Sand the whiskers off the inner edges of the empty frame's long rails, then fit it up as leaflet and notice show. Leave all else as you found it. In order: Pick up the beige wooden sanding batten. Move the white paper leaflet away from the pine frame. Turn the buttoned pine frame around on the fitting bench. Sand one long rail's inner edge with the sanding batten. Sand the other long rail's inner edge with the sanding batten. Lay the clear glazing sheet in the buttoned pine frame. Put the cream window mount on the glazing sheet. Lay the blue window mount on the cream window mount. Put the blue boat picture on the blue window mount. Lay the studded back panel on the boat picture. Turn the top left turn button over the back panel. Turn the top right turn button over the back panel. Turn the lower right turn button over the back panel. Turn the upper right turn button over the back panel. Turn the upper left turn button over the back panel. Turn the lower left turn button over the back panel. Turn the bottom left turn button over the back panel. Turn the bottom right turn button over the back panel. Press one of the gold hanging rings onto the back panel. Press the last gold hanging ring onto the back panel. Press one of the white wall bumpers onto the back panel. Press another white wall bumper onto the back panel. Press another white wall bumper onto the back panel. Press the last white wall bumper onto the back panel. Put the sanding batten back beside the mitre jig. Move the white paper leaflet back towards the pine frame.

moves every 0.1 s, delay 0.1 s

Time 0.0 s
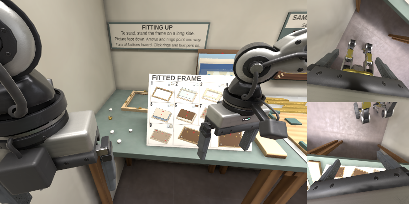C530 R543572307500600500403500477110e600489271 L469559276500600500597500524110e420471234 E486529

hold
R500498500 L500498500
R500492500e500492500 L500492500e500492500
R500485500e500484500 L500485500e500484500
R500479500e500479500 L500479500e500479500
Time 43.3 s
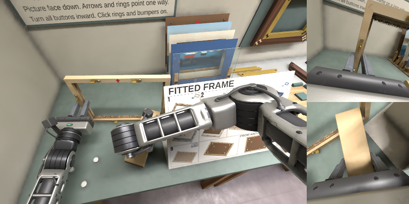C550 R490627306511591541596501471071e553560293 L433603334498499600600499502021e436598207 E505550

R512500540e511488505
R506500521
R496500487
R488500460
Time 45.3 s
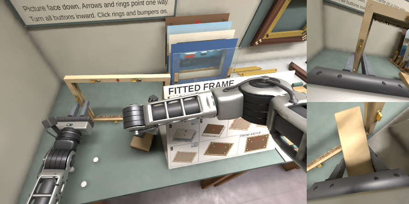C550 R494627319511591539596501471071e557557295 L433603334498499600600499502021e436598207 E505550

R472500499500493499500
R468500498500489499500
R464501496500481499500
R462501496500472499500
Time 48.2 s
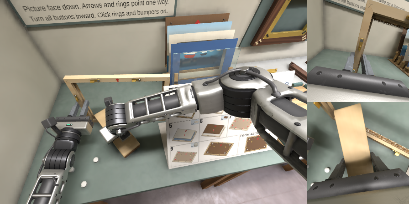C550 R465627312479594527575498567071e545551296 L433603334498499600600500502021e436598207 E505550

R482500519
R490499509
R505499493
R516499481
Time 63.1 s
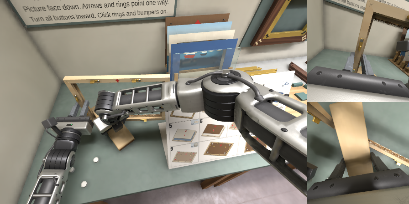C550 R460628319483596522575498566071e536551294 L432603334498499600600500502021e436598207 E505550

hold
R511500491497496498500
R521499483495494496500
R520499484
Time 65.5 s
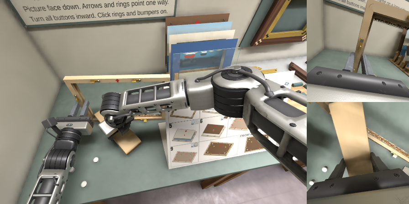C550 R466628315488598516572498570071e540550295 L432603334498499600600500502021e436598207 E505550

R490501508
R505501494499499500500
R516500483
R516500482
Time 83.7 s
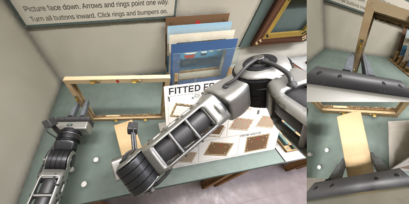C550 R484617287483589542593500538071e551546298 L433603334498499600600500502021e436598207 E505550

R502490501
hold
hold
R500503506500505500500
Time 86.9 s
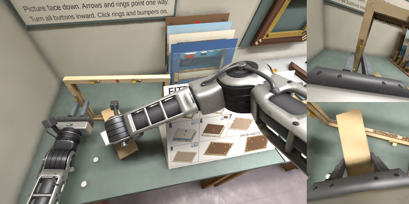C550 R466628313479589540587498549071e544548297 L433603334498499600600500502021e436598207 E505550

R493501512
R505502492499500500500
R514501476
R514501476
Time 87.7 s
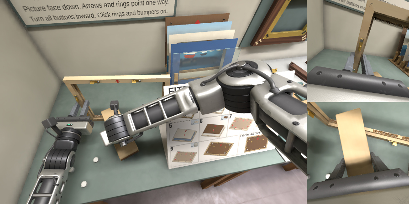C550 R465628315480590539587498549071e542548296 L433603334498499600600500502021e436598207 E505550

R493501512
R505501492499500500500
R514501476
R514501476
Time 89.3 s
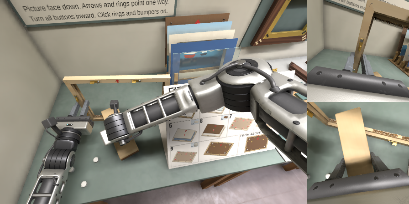C550 R465628315480591537587498549071e542547296 L433603334498499600600500502021e436598207 E505550

R493501512499500500500
R505501492
R514501476
R514501476
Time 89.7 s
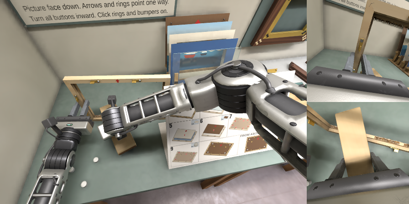C550 R466628314480591538587499549071e541548296 L433603334498499600600500502021e436598207 E505550

R507500487
R495500508499500499500
R486500524
R486501524
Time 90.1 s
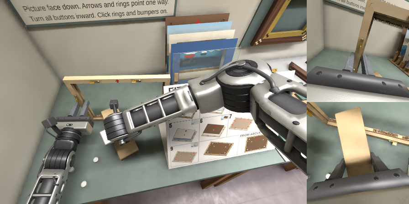C550 R465628314481591537587498549071e541548296 L433603334498499600600500502021e436598207 E505550

R493501512
R505501492
R514501477e511496503
R514500476
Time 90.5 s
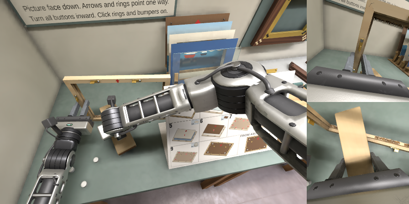C550 R465628314481591537587498549071e541548296 L433603334498499600600500502021e436598207 E505550

R507500487
R495500508499500500500
R486500524499500500500
R486501524
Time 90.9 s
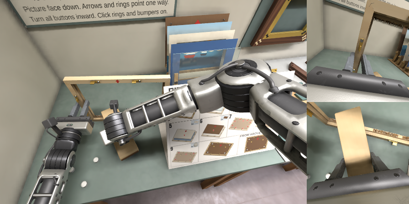C550 R466628313481591536587498549071e543548296 L433603334498499600600500502021e436598207 E505550

R493501512
R505501492
R514501476
R514501476499500499500
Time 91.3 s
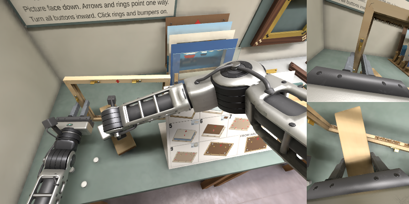C550 R466628313481591537587499549071e542548296 L433603334498499600600500502021e436598207 E505550

R507500488
R495500508
R487500523499500500500
R487501523
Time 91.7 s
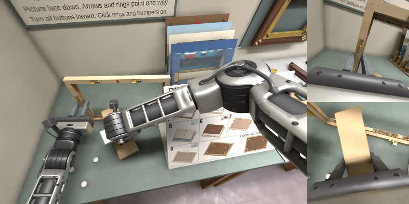C550 R465628314482592536587498549071e541548296 L433603334498499600600500502021e436598207 E505550

R493501514
R497501505499500500500
R499501502
hold
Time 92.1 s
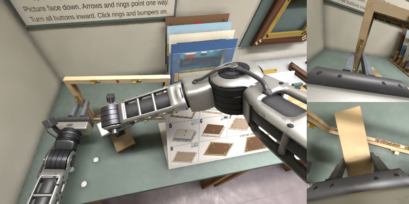C550 R463628318482592536587498549071e539548296 L433603334498499600600500502021e436598207 E505550

hold
R504502500497510499500e496500499
R510501500496521499500e495501499
R518502499496530500500e499503499
R525502500497535500500
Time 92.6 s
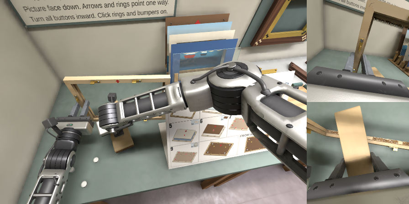C550 R466627318488592537595500531071e538548295 L433603334498499600600500502021e436598207 E505550

R532503501498538500500
R537503503498537501500
R540502504498530501500
R539502503498521501500
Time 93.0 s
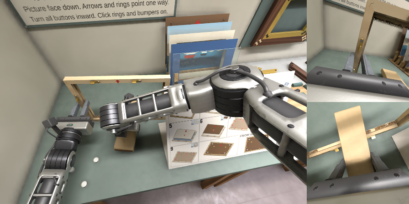C550 R477628319505592538599501485071e541550295 L433603334498499600600500502021e436599207 E505550

R534502502498513502500
R526502497498507502500
R507502478
R491502459e492503499
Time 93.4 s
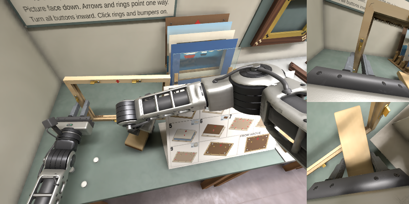C550 R491627319512593536594502465071e551550297 L433603334498499600600500502021e436598207 E505550

R486501461
R493499480
R505499514
R514500538499500500500
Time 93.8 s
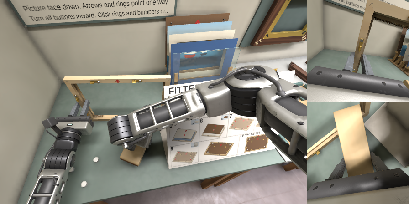C550 R487627306511593534593502464071e548551296 L433603334498499600600500502021e436598207 E505550

R515500539
R508501520
R495501487
R485500462
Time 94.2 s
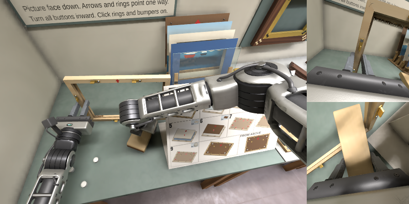C550 R492627318512593534593501464071e552550297 L433603334498499600600500502021e436598207 E505550

R485500461499500501500
R492499480
R505500513
R514500538
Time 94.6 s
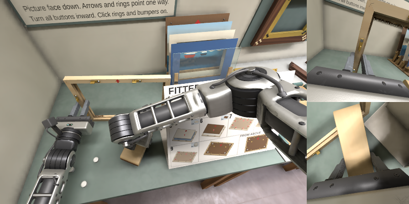C550 R487627306511594533593502464071e549552296 L433603334498499600600500502021e436598207 E505550

R515500539
R508500521
R495500487e495499500
R486500462499500500500e486503498
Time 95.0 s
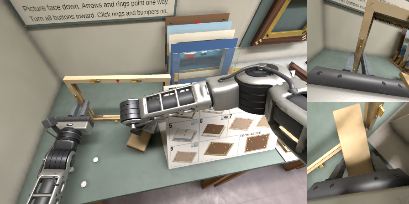C550 R492627319511594533593502465071e553550297 L433603334498499600600499502021e436598207 E505550

R485500461e486504498
R492500480
R505500513
R514499539
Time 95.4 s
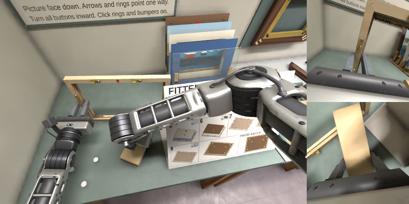C550 R487628306511594532594501465071e549551296 L433603334498499600600500502021e436598207 E505550

R515500540
R508500520
R495500486
R485500462
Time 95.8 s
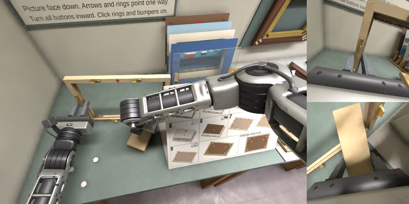C550 R492628319511594532594501465071e553549297 L433603334498499600600499502021e436598207 E505550

R485499462
R492499480499500500500
R505500513
R514500539
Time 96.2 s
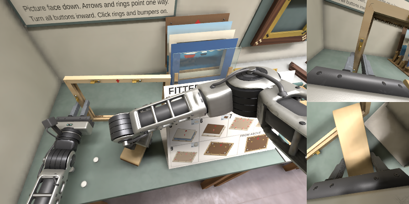C550 R487627306511594532593501465071e549552296 L433603334498499600600500502021e436598207 E505550

R515500539
R508500520e506496501
R495500487e496499500
R486500463e488504498
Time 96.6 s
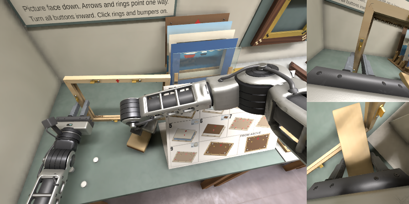C550 R492628319511594531594501465071e553550297 L433603334498499600600500502021e436598207 E505550

R485500461e487504498
R492499480499500501500
R505500513
R514500539
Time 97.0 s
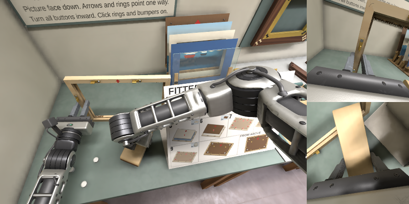C550 R487628306510595531594502465071e549551296 L433603334498499600600500502021e436598207 E505550

R514500539
R508500521
R495500487
R485500462
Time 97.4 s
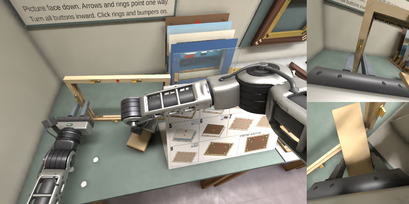C550 R492628318510595531593502464071e553550297 L433603334498499600600499502021e436598207 E505550

R485499461
R492499480
R505500513499500500500
R514500538
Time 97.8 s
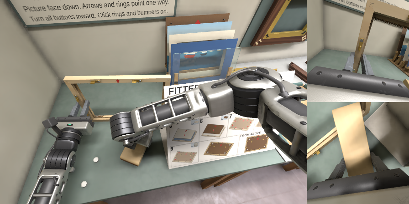C550 R487628306510595531593502464071e550552296 L433603334498499600600500502021e436598207 E505550

R515500539e511492503
R508500521
R495500487
R485499462
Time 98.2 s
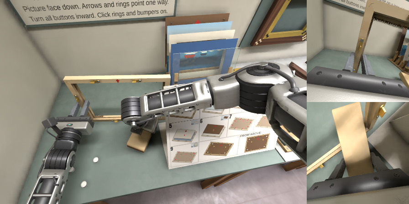C550 R492628319510595530593502464071e554549297 L433603334498499600600500502021e436598207 E505550

R485499461
R492499480
R505500513499500500500
R514500539
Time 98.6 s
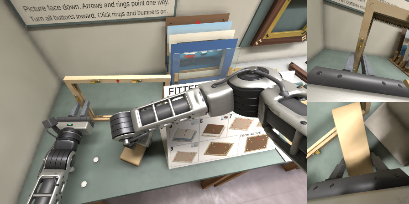C550 R487628306510595530593502465071e550552296 L433603334498499600600500502021e436598207 E505550

R515500539
R508500520
R495500487
R486500462e488502499
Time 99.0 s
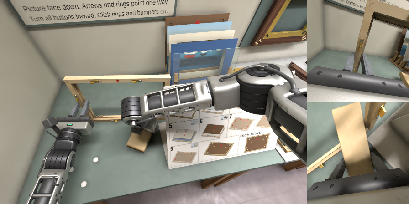C550 R492628319510595529593501465071e554550297 L433603334498499600600500502021e436598207 E505550

R485499461
R492499481
R505500513499500500500
R514500538
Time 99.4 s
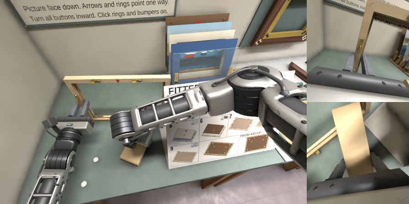C550 R487628306510595529594502465071e550551296 L433603334498499600600500502021e436598207 E505550

R514499538
R509500522
R503500509
R501500503
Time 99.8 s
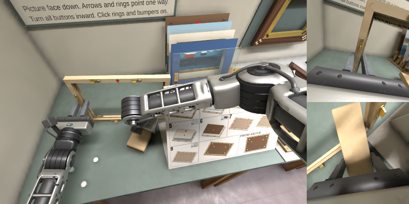C550 R492628319510595529594501465071e554550297 L433603334498499600600500502021e436598207 E505550

hold
hold
hold
R494501497499496500500
R486501495498491500500
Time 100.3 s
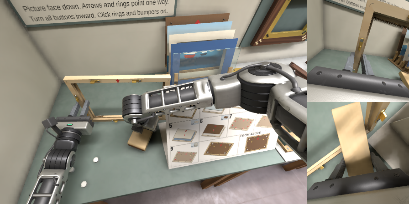C550 R492628320510595529594501465071e554550297 L433603334498499600600500502021e436598207 E505550

R477501495498489500500
R470502496499487500500
R464502496499480500500
R462502495499472499500
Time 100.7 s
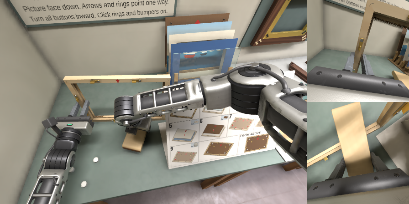C550 R482628318504595530598501483071e545550296 L433603334498499600600500502021e436598207 E505550

R464502497499465498500
R467502499499461498500
R473501502498462498500
R478501503498466498500
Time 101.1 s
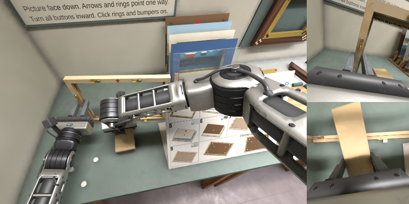C550 R467628317491596528594499534071e538549295 L433603334498499600600500502021e436598207 E505550

R482501504498473498500
R488501502499479498500
R503500491499488498500
R515500481
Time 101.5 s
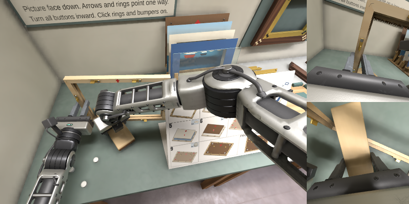C550 R461628319484596523577498563071e536549294 L433603334498499600600500502021e436598207 E505550

R516499480
R508499489
R495499507
R484500521
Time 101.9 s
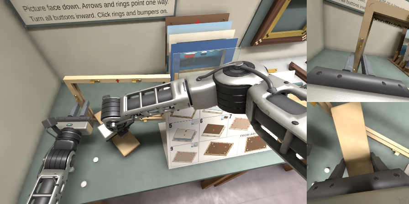C550 R465628312484596521575498566071e540548296 L433603334498499600600500502021e436598207 E505550

R482500519
R490500509500499500500
R505500493
R516499481e516491507
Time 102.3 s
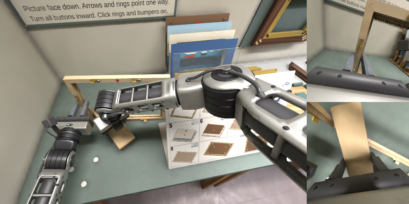C550 R461628319485597521575498566071e535549294 L433603334498499600600500502021e436598207 E505550

R516499480e516492506
R508499489499499500500
R495500507
R484500520
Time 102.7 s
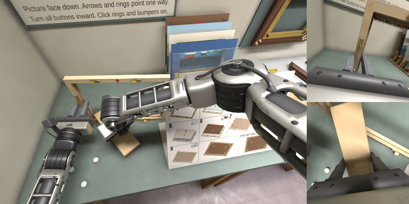C550 R466628312485597521575498566071e541547296 L433603334498499600600500502021e436598207 E505550

R482500519500500500500
R490500509
R505500493500499500500
R516499480
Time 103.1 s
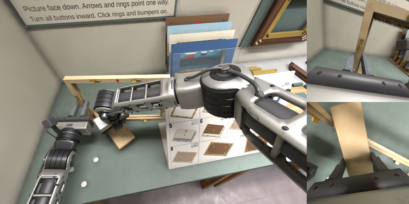C550 R460628319485597520575498566071e535549294 L433603334498499600600500502021e436598207 E505550

R517499480
R509499490
R495500507499500499500
R483501519
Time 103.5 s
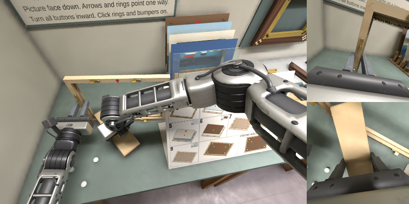C550 R466628312485597520575498567071e541547296 L433603334498499600600500502021e436598207 E505550

R483501518
R491500509
R505500493
R516499481
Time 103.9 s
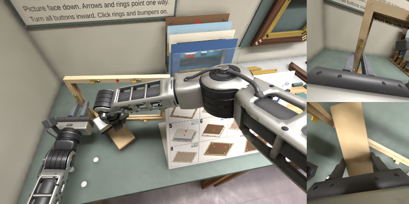C550 R461628318486597520575498566071e535549294 L433603334498499600600500502021e436598207 E505550

R517499481
R509499490
R495500507499499499500
R483501520
